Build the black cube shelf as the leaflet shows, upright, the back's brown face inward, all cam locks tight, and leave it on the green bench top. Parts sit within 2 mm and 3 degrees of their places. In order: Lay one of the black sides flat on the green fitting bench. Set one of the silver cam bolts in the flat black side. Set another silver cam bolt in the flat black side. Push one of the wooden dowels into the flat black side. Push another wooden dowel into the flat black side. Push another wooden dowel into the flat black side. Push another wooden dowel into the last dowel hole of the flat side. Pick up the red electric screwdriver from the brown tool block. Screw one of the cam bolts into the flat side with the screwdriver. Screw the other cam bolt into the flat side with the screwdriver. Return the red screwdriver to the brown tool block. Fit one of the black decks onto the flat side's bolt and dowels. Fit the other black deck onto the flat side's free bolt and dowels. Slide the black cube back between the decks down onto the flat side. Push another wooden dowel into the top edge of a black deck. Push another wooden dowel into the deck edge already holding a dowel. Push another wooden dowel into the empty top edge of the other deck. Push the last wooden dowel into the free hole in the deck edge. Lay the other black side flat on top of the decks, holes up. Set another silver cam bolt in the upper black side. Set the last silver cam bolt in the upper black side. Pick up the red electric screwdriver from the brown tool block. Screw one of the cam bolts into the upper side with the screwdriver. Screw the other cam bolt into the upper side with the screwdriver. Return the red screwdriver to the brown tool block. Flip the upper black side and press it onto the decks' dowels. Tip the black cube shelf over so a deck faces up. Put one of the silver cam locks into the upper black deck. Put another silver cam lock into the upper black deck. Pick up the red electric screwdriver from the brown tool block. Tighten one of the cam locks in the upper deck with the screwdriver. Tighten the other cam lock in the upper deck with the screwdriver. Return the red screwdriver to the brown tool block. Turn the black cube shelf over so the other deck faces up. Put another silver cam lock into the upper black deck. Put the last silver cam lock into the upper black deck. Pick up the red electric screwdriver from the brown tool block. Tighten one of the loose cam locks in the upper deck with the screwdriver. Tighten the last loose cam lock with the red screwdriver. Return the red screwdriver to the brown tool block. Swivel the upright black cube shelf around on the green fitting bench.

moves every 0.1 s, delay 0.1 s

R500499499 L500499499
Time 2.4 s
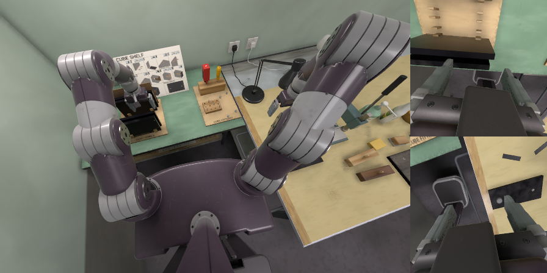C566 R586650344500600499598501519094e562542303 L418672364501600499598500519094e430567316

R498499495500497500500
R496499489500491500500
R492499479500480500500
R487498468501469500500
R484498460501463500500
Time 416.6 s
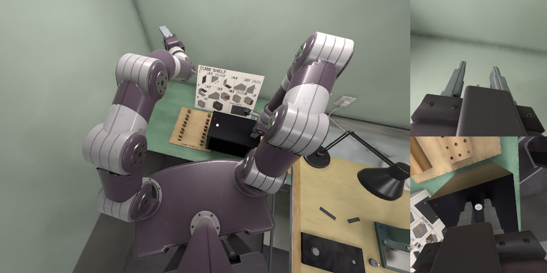C566 R563683332495600501465499406022e561558317 L454604414455499589496600499049e464564309

R499495499
R499487499
R506480507
R520479518500499500500
R536483529500498499500
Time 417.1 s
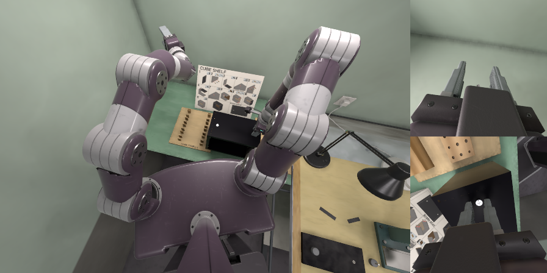C566 R565678334495600501465499406022e562553316 L454604414455499589496600499049e465564309

R546489537500497498500
R550494540500496498540
R551495541500496498540
R550495540500495497537
R547495538500495497500
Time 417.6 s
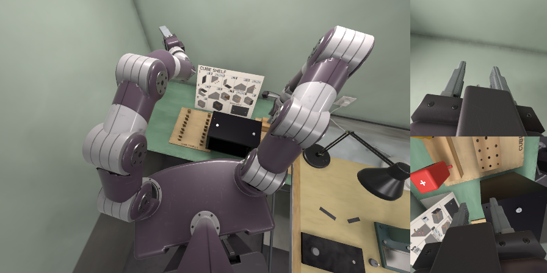C566 R590673355496600500471499404064e572560320 L454604414455499589496600499049e464564309

R539495532500496497500
R528496522
R515498512501499498500
hold
R500499500
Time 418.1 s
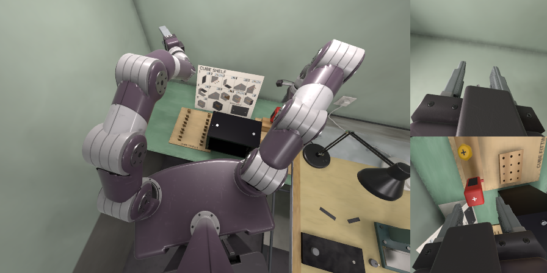C566 R605672367499600500476500403064e577567324 L454604414455499589496600499049e464564309

hold
hold
R499505500 L499491499
R499512501 L499480499
R498522502 L499464498
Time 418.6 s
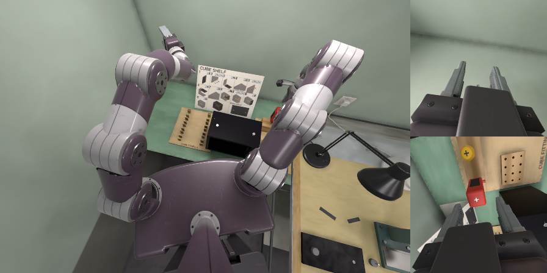C566 R605674368500600500476500403064e578569325 L454602414455499589496600499049e464562308

R498529503501499500500 L499450498
R498532502 L499443498
R499532500 L499443498
R499532499 L499457498
R499530499 L498472498
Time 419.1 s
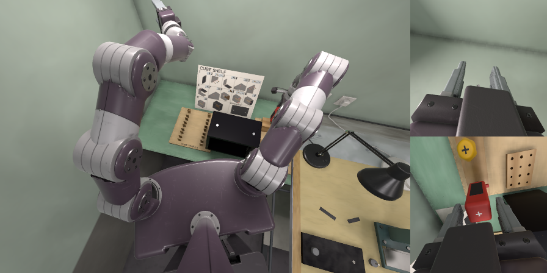C566 R605690369499600500477500403064e580581330 L454577414455499589496600499049e462551300

R499523500 L498486499
R499515500
R499507499
hold
hold
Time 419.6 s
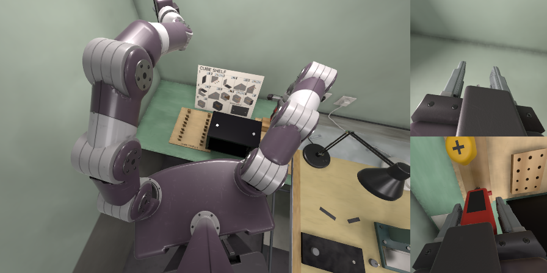C566 R605700369500600501477500403064e581588331 L454572414455499589496600499049e461550299

R499498499500500500460
R499499499500500500460
R499499499500500500460
R499499499500500500490
R499499499500500500490 L499499498
R499499499500500500490
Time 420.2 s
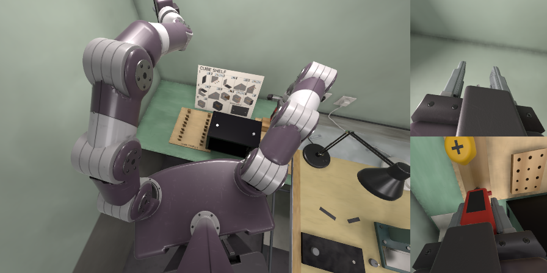C566 R605699369500600501477500403046e581588332 L454572414455499589496600499049e461550299

R499498498
R499492498
R500482499
R500467499
R499456498
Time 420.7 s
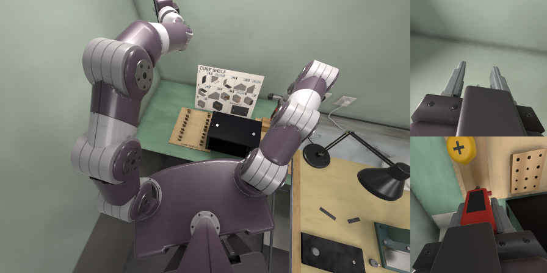C566 R605695369499600500477500403046e580582330 L454572414455499589496600499049e461550299

R498448498
R495447499
R480450501
R465454503
R455455504
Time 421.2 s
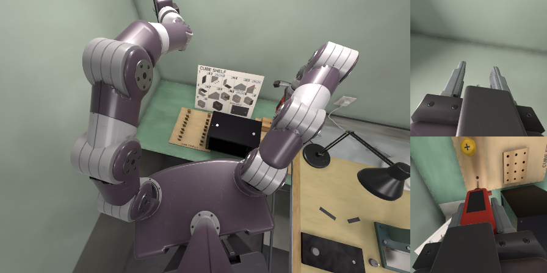C566 R599671370500600501477501403046e572563324 L454572414455499589496600499049e461550299

R452455503500500501500
R451458501
R450460499
R448464495500500502500
R446468490
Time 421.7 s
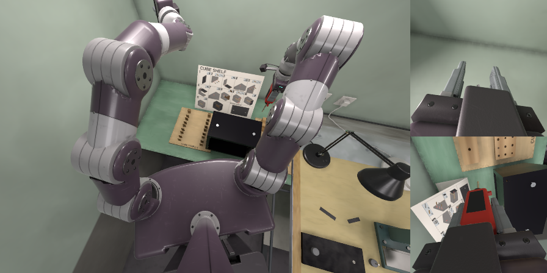C566 R575650371500600501477501403046e556548317 L454572414455499589496600499049e462550299

R443474484500499502500
R442479479
R443486474500500502500
R444492470500500502500
R445496467500500502500
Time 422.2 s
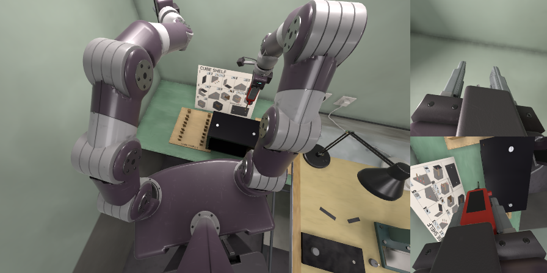C566 R547640361498600501477501403046e542538304 L454572414455499589496600499049e462550299

R446497466500500502500
R449497468
R453498470500499502500
R465499477
R477498486
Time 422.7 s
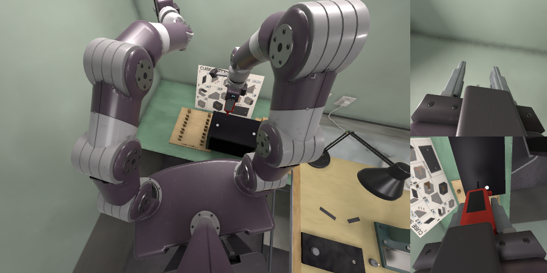C566 R521639345496600502478501402046e534534294 L454572414455499589496600499049e462550300

R489498493
hold
hold
hold
R496503500500501501500
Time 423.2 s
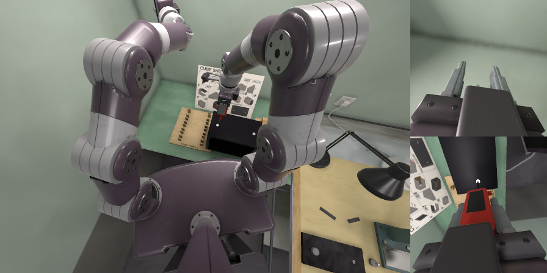C566 R517639342495600502478501402046e533534293 L454572414455499589496600499049e462550299

R494509501
R495510501500501500500
R497507500
R498504499
R499504498
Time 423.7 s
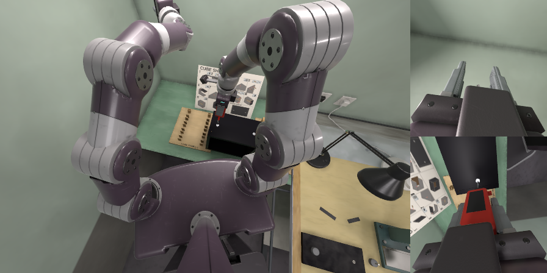C566 R516644343495600501477500403046e532536296 L454572414455499589496600499049e462550299

R500504498
R500503499
R500502499499500500500
R499501499
hold
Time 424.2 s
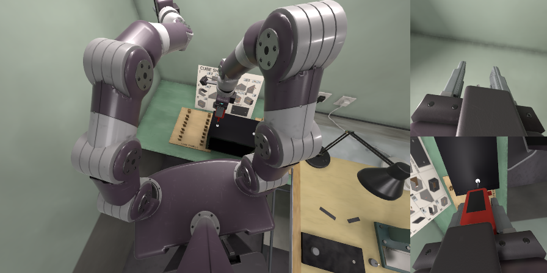C566 R516646343495600501477500403046e531536298 L454572414455499589496600499049e462550300

hold
hold
hold
R499501498
R499504499
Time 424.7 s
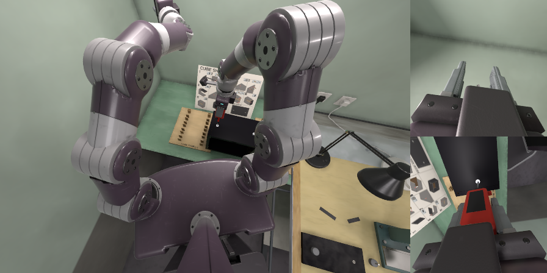C566 R515646343495600501477500403046e531536298 L454572414455499589496600499049e462550300

R499506499
R499508499
hold
hold
R499509499
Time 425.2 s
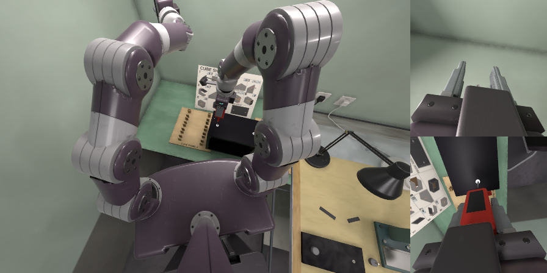C566 R515646344495600501477500403046e531537300 L454572415455499589496600499049e462550301

hold
hold
R499508499
hold
hold
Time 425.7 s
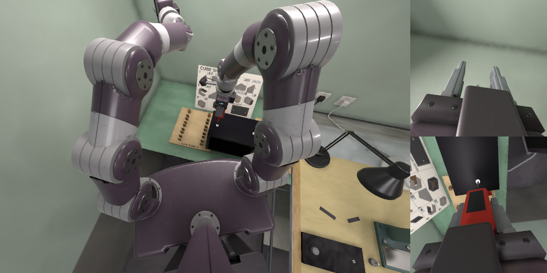C566 R515646344496600501480500402046e531537300 L454572414455499589496600499049e462550301

hold
R499509499
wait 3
R500500498
R502492498
R510482496
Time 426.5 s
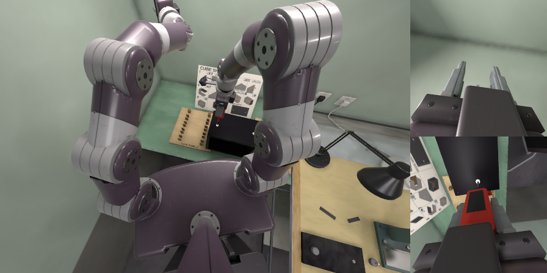C566 R515646343495600501478500403046e532536298 L454572414455499589496600499049e462550300

R521476493
R540483487
R556495483
R564502483
R565502484
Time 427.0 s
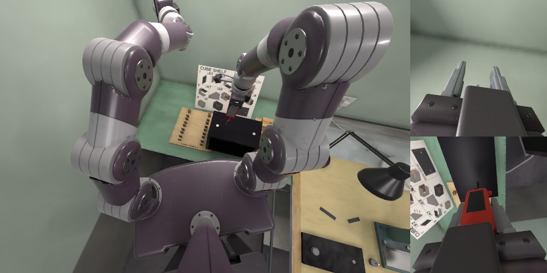C566 R534640339493600501477500403046e541533289 L454572414455499589496600499049e462550300

R562502485
R557502484
R543501487
R528499491
R513498495
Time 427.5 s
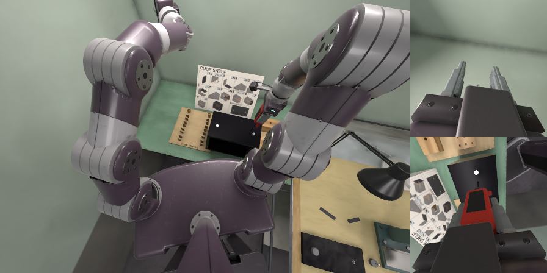C566 R562642332493600501477500403046e548533288 L454572414455499589496600499049e461550300

hold
hold
hold
R498505499501500499500
R498511499
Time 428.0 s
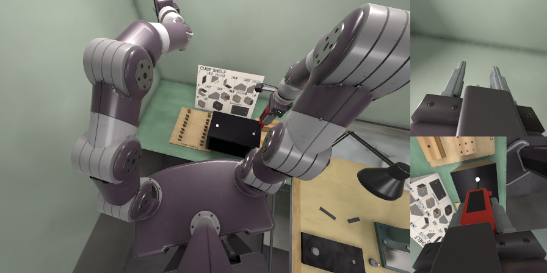C566 R564642332494600501477500403046e549533288 L454572414455499589496600499049e462550300

R497511499500499499500
R498507499
R499505499
R499504498
R499503498
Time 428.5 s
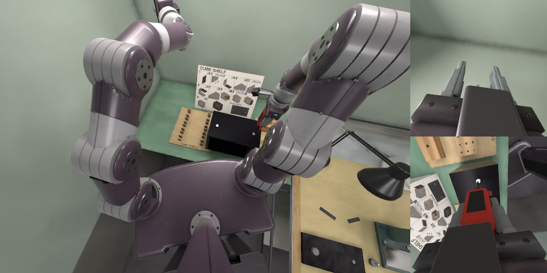C566 R563647332495600501478500403046e550535292 L454572414455499589496600499049e462550300

R499503499
R499502499
hold
hold
hold
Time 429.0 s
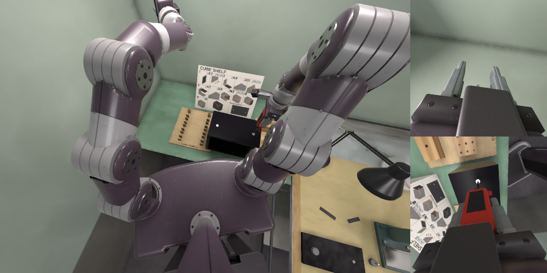C566 R563649332496600501478500403046e550535293 L454572414455499589496600499049e462550300

hold
hold
R499502499
R499505499
R499506499
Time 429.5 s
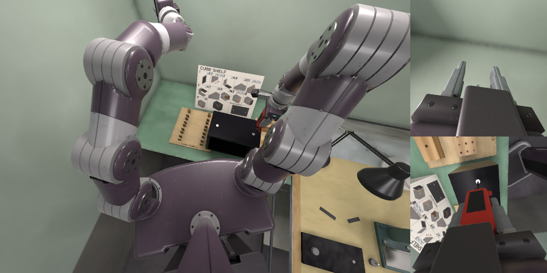C566 R564649333496600501478500403046e551535294 L454572414455499589496600499049e462550300

R499507499
R499508499
hold
hold
hold
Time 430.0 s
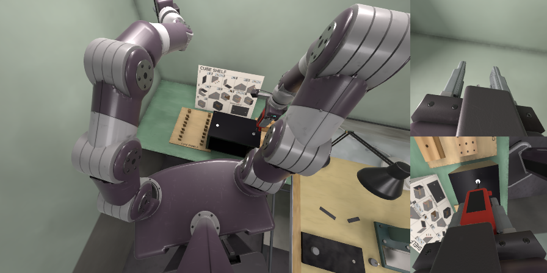C566 R564649333496600501479501402046e551535294 L454572414455499589496600499049e462550301

hold
hold
hold
hold
hold
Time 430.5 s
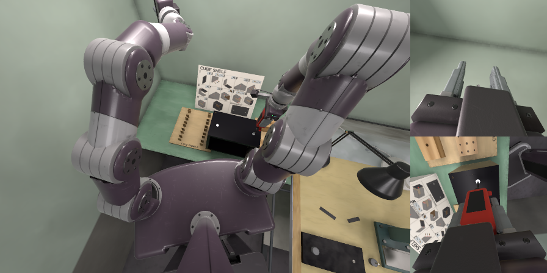C566 R564649333496600501479501402046e551535294 L454572414455499589496600499049e462550301

hold
hold
hold
hold
R500501499
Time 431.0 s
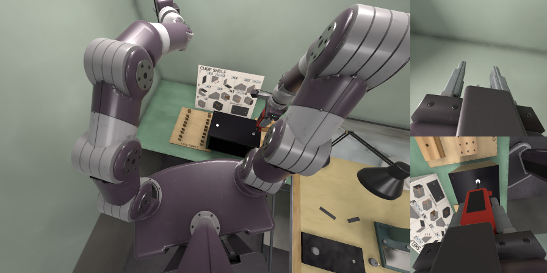C566 R564649333496600501479501402046e551535294 L454572414455499589496600499049e462550301

R501493500
R505482503
R512475509
R524481521
R536493533500500499500
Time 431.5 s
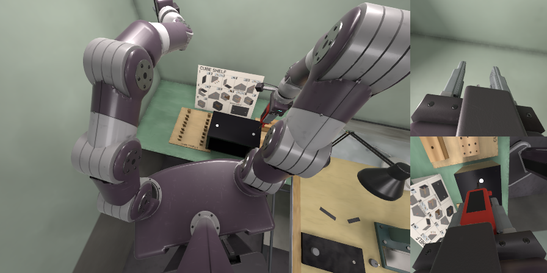C566 R569641337495600501478500403046e552534292 L454572414455499589496600499049e462550300

R542506539500501498500
R543516540
R539528536501500498500
R534537531501500497500
R529543527
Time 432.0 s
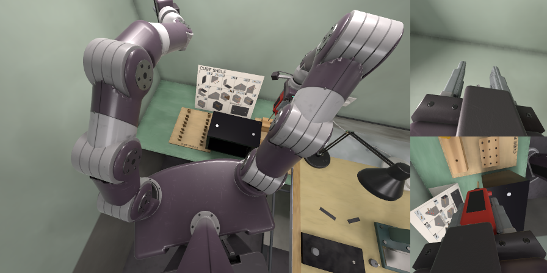C566 R589653356497600500477499403046e565548311 L454572414455499589496600499049e461550299

R526545524501500497500
R524544523
R523540522501500498500
R517529516501501498500
R510518509
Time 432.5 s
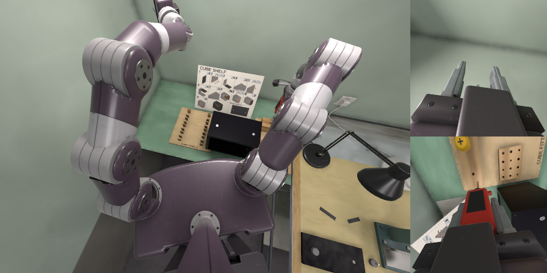C566 R601675368499600500476500403046e575569325 L454572414455499589496600499049e461550299

R504507503
hold
hold
hold
R501505500
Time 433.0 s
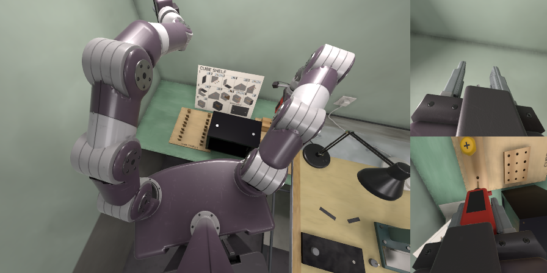C566 R603677370500600501476501403046e577571326 L454572414455499589496600499049e461550299

R502512499499499500500
R501516498
R500516499
R499519499
R499523498
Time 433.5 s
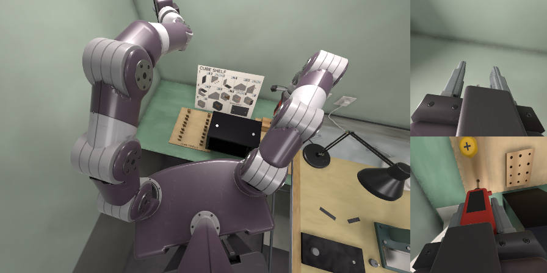C566 R604686370500600499477499403046e578578329 L454572414455499589496600499049e461550299

R499528499501500500500
R499528499
R498521499
R498512499
hold
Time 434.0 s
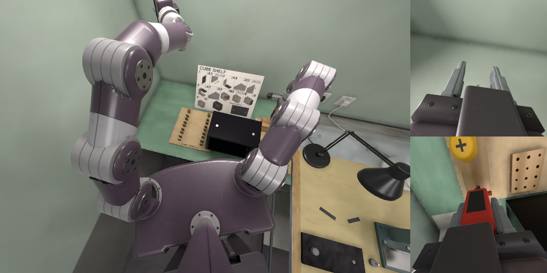C566 R604698370501600500477500403046e580587332 L454572414455499589496600499049e461550299

R497502499
hold
hold
R499498499500500500500
hold
hold
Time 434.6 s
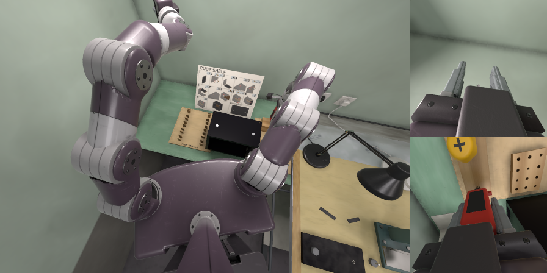C566 R604699370500600500476500403046e580588331 L454572414455499589496600499049e461550299

hold
R499497498
hold
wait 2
R499497499500500500520 L498499497500500501500
R499498499 L498501494500503504500
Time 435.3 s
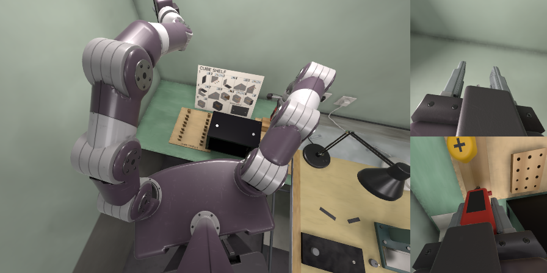C566 R604699370500600500477500403046e580587331 L454572414455499589496600499049e461549299

L498505489500508509500
R497494498 L497511481499514516500
R497486498 L496517473496519522500
R498473499 L496524466490522525500
R498461498 L495530460485522525500
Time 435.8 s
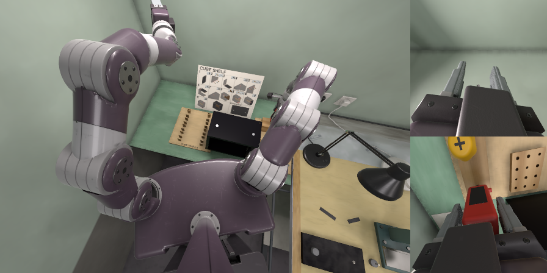C566 R604695370500600500476500403066e579583330 L453578405477494597470595499049e453544289

R498453497 L492536456478518521500
R494453495 L489539453473514516500
R480459487500499500500 L487540451470507505500
R465467477 L486540450469499495500
R456472472e485478489 L485540450469493490500e497486475
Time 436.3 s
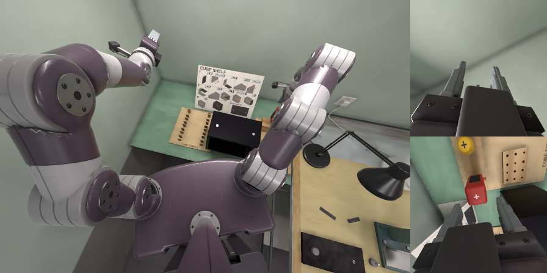C566 R598673367501600501477501403066e572563323 L449597382500533594445579472049e447536271

R453475470499498501482 L485538450469490488500
R450478468 L485539449469488487500
R449483467500498500500 L485538448469486487500
R449489467499497501500 L485536447469485488500
R450493467499497501500 L485536447469483490500
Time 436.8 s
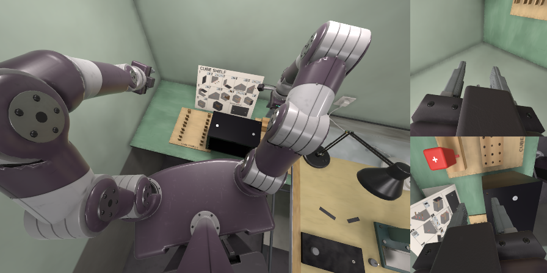C566 R574663351501600501480501402048e557548311 L442618356497577563472560425049e447532264

R452496469499498501500 L487536447470482491500
R456498472499498501500 L487535447470481492500
R467500479 L488532450472481493500
R479500486500499501500 L490527455474482494500
R490500493 L494520467481486496500
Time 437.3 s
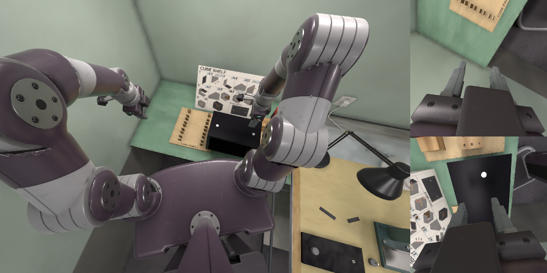C566 R554661338501600500484501401048e547543304 L436636329498599516507516402049e445533270

L496512479487491498500
L498505489
L500501496498498500500
hold
hold
